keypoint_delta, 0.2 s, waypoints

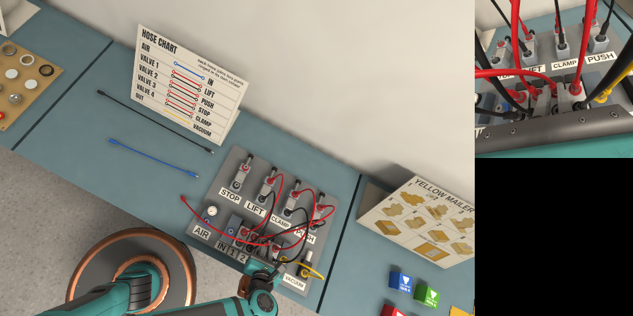R 249 874 -29, 31 64 70, 92 0 -40, 14. Base. Camera 961, 16 94 31, 99 -17 0

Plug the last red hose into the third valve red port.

R501500501510500494487500504 B501499500
